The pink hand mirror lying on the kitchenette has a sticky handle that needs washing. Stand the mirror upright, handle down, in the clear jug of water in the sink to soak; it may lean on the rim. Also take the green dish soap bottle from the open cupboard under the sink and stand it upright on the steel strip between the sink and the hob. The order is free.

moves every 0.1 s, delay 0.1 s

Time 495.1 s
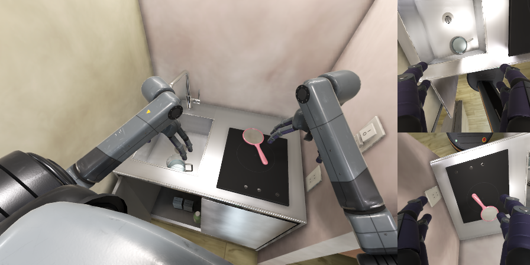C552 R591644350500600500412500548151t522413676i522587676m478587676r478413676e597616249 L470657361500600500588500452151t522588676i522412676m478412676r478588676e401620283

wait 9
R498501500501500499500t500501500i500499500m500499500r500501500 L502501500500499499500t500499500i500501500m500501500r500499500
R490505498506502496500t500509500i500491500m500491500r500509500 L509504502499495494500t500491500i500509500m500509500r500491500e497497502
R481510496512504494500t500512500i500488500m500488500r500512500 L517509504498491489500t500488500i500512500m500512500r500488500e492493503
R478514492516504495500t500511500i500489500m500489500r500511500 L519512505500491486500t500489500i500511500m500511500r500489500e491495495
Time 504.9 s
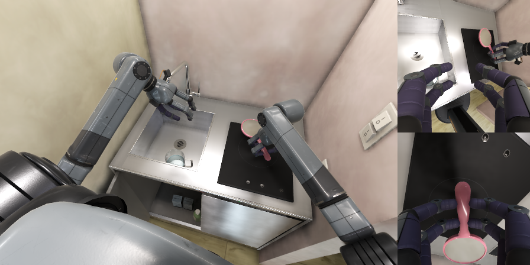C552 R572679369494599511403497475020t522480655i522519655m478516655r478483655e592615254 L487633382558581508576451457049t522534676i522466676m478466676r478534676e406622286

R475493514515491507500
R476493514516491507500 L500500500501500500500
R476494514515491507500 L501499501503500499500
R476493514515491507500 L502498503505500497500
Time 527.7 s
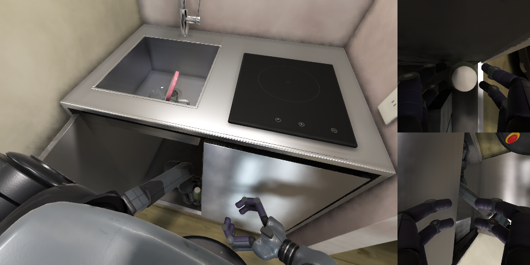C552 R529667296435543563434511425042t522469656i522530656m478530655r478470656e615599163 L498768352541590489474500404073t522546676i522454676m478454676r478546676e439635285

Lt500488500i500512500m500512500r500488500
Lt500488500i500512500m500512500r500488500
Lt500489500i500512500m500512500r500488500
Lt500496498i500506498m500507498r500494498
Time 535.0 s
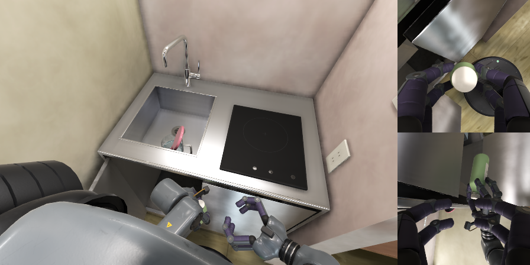C552 R529666296435543563434511425042t522469656i522530656m478530655r478470656e615598163 L500690306529594515545500411040t522530675i522471675m478469675r478531675e422613207

R500481500e500481500 L499480500i502521493m502525491r502476492e500481500
R500480500e500481500 L500480500i502521493m502525491r502476492e500481500
R500481500e500481500 L500481500i502521493m502525491r502476492e500481501
R500481500e500480500 L500480500i502521493m502525491r502476492e500481501
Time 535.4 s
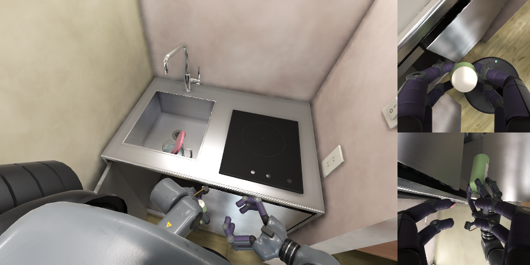C552 R529666296435543563434511425042t522469656i522530656m478530655r478470656e615598163 L500690306529594515545500411040t522530675i522471675m478469675r478531675e422613207

R500481500e500480500 L500480500i502521493m502525491r502476492e500480500
R500480500e500480500 L500480500i502521493m502525491r502476492e500480500
R500480500e500480500 L500480500i502521493m502525491r502476492e500480500
R500480500e500480500 L500479500i502521493m502525491r502476492e500480500
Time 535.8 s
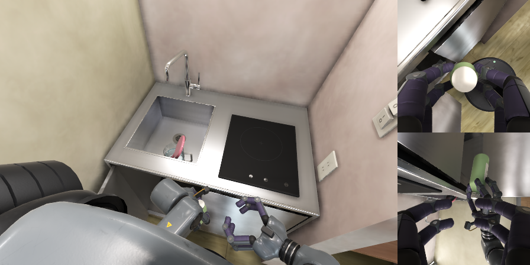C552 R529666296435543563434511425042t522469656i522530656m478530655r478470656e615598163 L500690306529594515545500411040t522530675i522471675m478469675r478531675e422613207

R500481500e500480500 L500480499i502521493m502525491r502476492e500480500
R499483500e499481500 L500482499i502521493m502525491r502476492e500481500
R499486500e499483501 L499486500i502521493m502525491r502476492e500481501
R500489500e500486501 L499489500i502521493m502525491r502476492e500486501
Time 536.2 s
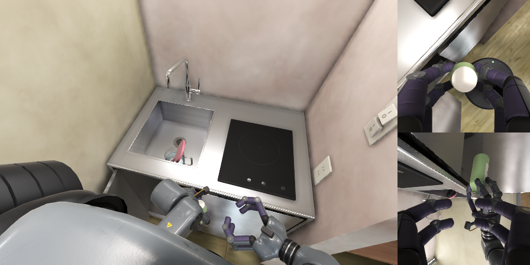C552 R529666296435543563434511425042t522469656i522530656m478530655r478470656e615598163 L500691305529594515545500411040t522530675i522471675m478469675r478531675e422613207

R500493500e500491500 L500492500i502521493m502525491r502476492e500492500
R500496499 L500495500i502521494m502525492r502476492e501497500
Li502521494m502525492r502476492e500499500
Li502521493m502525491r502476492
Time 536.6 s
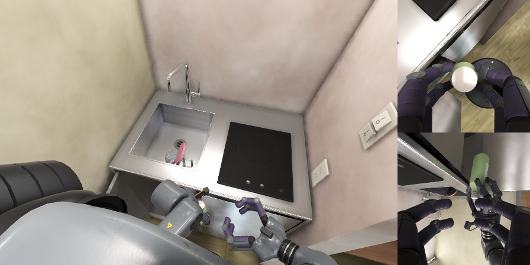C552 R529668296436543563434511425042t522469656i522530656m478530655r478470656e615599163 L500692306529594515545500411040t522530675i522471675m478469675r478531675e423613207

Li502521493m502525491r502476492
Li502521493m502525491r502476492
Li502521493m502525491r502475492
R500498500 L500497500i502521493m502525491r502475492
R500493500e500494500 L500492500i502521493m502525491r502476492e500493500
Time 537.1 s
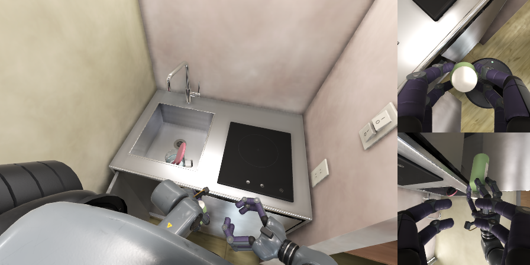C552 R529667296435543563434511425042t522469656i522530656m478530655r478470656e615598163 L500692306529594515545500411040t522530675i522471675m478469675r478531675e422613207

R500486500e500486500 L500485500i502521493m502525491r502476492e501485500
R500480500e500480500 L500479500i502521493m502525491r502476492e501480500
R500475500e500478499 L499475500i502521493m502525491r502476492e500479500
R500475500e500478499 L500475500i502521493m502525491r502476492e500479500
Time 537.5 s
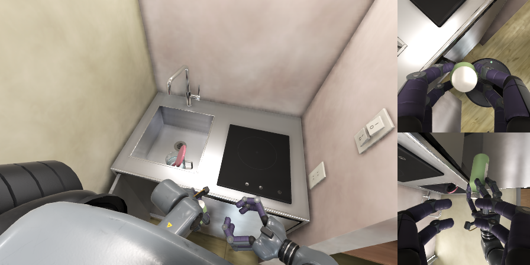C552 R529667296435543563434511425042t522469656i522530656m478530655r478470656e615600163 L500691306530594515545500411040t522530675i522471675m478469675r478531675e422614207

R500477500e500479500 L500477499i502521493m502525491r502476492e500479500
R500480500e500480500 L500479500i502521493m502525491r502476492e500480500
R500480500e500480500 L500479500i502521493m502525491r502476492e500480500
R500480500e500480500 L500479500t499483495i502521493m502525491r502476492e500480500
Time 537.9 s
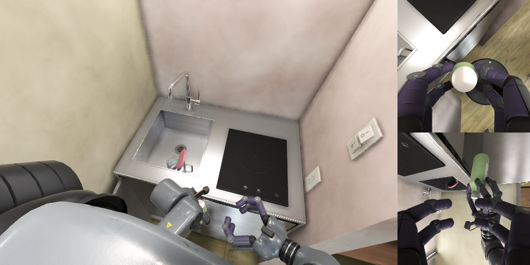C552 R529666296436543563434511425042t522469656i522530656m478530655r478470656e615599162 L500690306529594515545500411040t522530675i522471675m478469675r478531675e422614207

R500480500e500480500 L500479500i502521493m502525491r502476492e500480500
R499481500e500480500 L500480500i502521493m502525491r502476492e500480500
R499484500e500481501 L500483500i502521493m502525491r502476492e500480501
R500490500e499486501 L499490500i503521493m502525491r502476492e500485501
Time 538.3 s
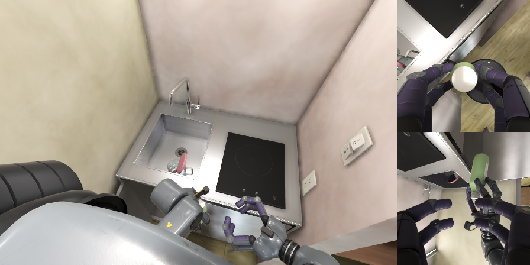C552 R529666296435543563434511425042t522469656i522530656m478530655r478470656e615599163 L500690306530594515545500411040t522530675i522471675m478469675r478531675e422614207

Re500494501 Li503521493m502525491r502476492e500494501
R500500500 Li503521493m502525491r502476492
L500498500i503521493m502525491r503476492
Li503521493m503525491r503476492
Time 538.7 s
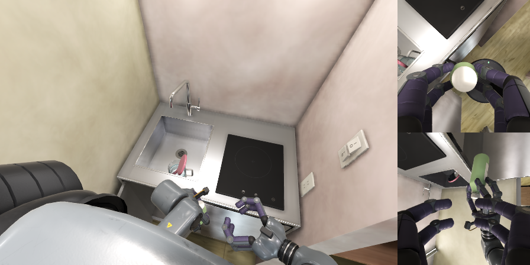C552 R529668296436543563434511425042t522469656i522530656m478530655r478470656e615599163 L500692306529594515545500411040t522530675i522471675m478469675r478531675e422613207

Li503521493m503525491r503476492
L501497502i503521493m503525491r503476492
L502494509500499500500i503521493m503525491r503476492
L505490518501498499500i503521493m503525491r503476492
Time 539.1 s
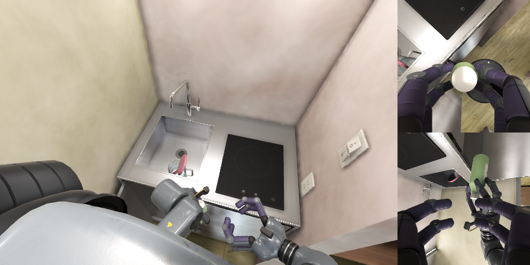C551 R529668296435543563434511425042t522469656i522530656m478530655r478470656e615599163 L500691307530594515545500411040t522530675i522471675m478469675r478531675e423613208

L508487529501498498500i503521493m503525491r503476492
L509488538501498497500i503521493m503525491r503476492
L511492545501498497500i503521493m503525491r503476492
L512496550502498498500i503521493m503525491r503476492
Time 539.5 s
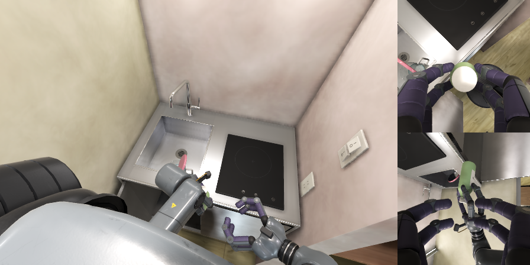C551 R529668296436543563434511425042t522469656i522530656m478530655r478470656e615599163 L504687321532593517548500412040t522530675i522471675m478469675r478531675e428621215

L512498551502498498500i503521493m503525491r503476492
L512499550501498498500i503521493m503525491r503476492e517522542
L512499550501498498500i503521493m503525491r503476492
L511500549501498499500i503521493m503525491r503476492
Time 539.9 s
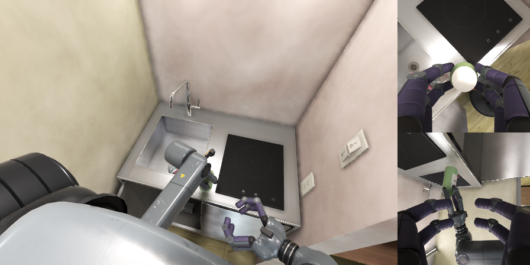C552 R529668296436543563434511425042t522469656i522530656m478530655r478470656e614599163 L510687343534592520550500414040t522530675i522471675m478469675r478531675e437633233

L510502547502498499500i503521493m503525491r503476492
L509508539502498498500i503521493m503525491r503476492
L505518524i503521493m503525491r503476492
L502521510i503521493m503525491r503476492
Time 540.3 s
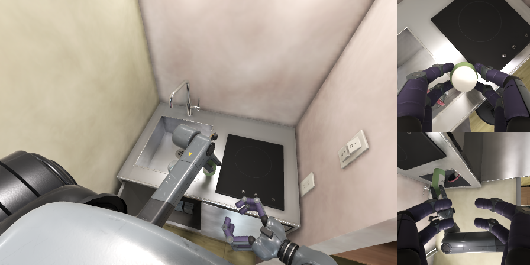C552 R529668296436543563434511425042t522469656i522530656m478530655r478470656e614599163 L514690362536591522553499415040t522530675i522471675m478469675r478531675e444638250

L500517501i503521493m503525491r503476492
L499510498i503521493m503525491r503476492
Li503521493m503525491r503476492
Li503521493m503525491r503476492
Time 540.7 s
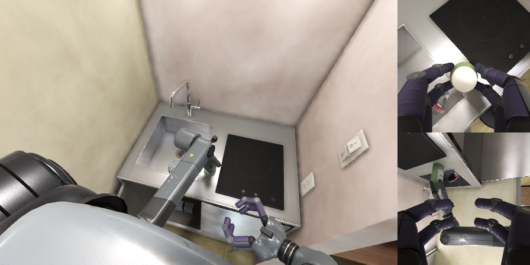C551 R529668296436543563434511425042t522469656i522530656m478530655r478470656e615599163 L515696364536591522553500415040t522530675i522471675m478469675r478531675e445638252

L500501500i503521493m503525491r503476492
Li503521493m503525491r503476492
Lt500491497i502512497m502514496r502486496
Lt500499500i500501500m500501500r500499500
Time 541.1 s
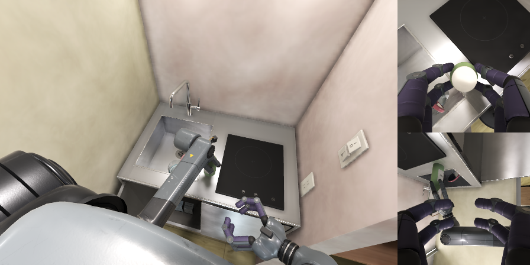C552 R529668296435543563434511425042t522469656i522530656m478530655r478470656e615599163 L515696364536591522553500415040t522530675i522471675m478469675r478531675e445638252

L500500500t500501500i500499500m500499500r500501500
L500499500t500502500i500498500m500498500r500502500
L498497499t500503500i500497500m500497500r500503500
L496491498t500507500i500492500m500493500r500507500
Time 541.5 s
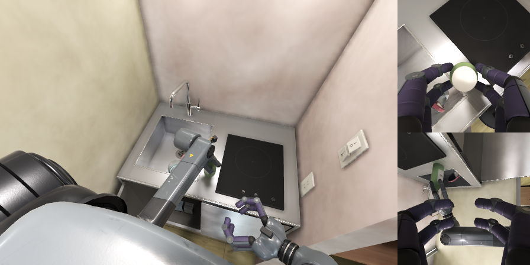C552 R529668296435543563434511425042t522469656i522530656m478530655r478470656e615599163 L514696364536591522553500415045t522533676i522468675m478466675r478534675e445638252

L492482495t500516500i500483500m500485500r500516500
L488474492500500499500t500519500i500479500m500481500r500519500
L484469489501500498500
L481465486503500496500t500507500i500492500m500492500r500507500
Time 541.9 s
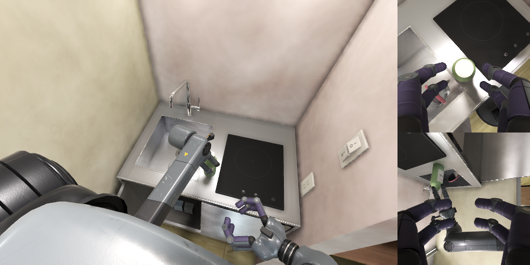C552 R529668296435543563434511425042t522469656i522530656m478530655r478470656e615599163 L510687361537590523553500415081t522550676i522450676m478450676r478550676e443638249

L479465484503500494500e481492475
L480469485503500494500
L484475487503500495500
L488483491502500496500
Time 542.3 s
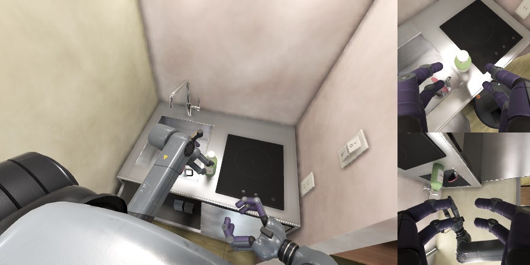C551 R529667296435543563434511425042t522469656i522530656m478530655r478470656e615599163 L502672355544586528553500415089t522554676i522446676m478446676r478554675e436634239

L493490495
hold
L500500500500500500500
hold
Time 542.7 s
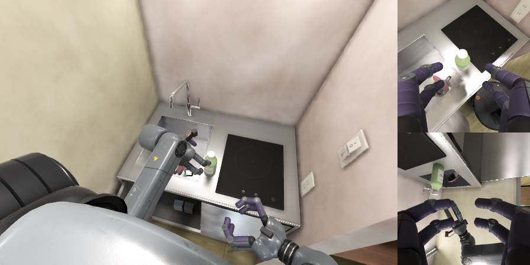C552 R529668296435543563434511425042t522469656i522530656m478530655r478470656e615599163 L499668353546584529553500415089t522554676i522446676m478446676r478554675e434632234

hold
hold
hold
hold
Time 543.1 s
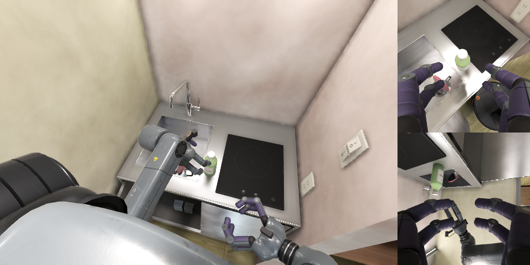C551 R529667296435543563434511425042t522469656i522530656m478530655r478470656e615599163 L499668353546584529553500415089t522554676i522446676m478446676r478554675e434632234

hold
hold
hold
hold
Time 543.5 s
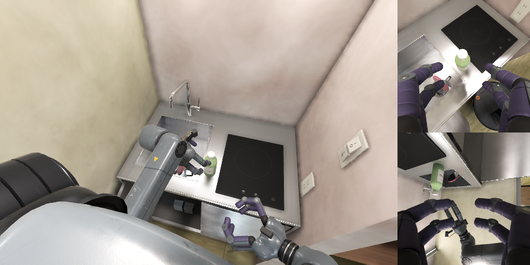C552 R529668296435543563434511425042t522469656i522530656m478530655r478470656e615599163 L499668353546584529553500415089t522554676i522446676m478446676r478554675e434632233

hold
hold
hold
hold
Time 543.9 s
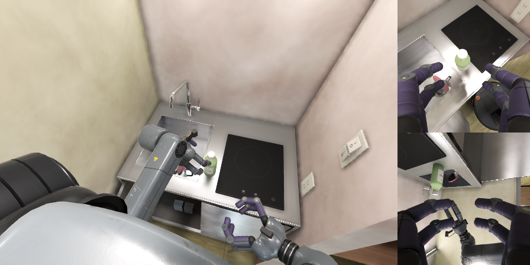C552 R529667296435543563434511425042t522469656i522530656m478530655r478470656e615599163 L499668353546584529553500415089t522554676i522446676m478446676r478554675e434632234

done
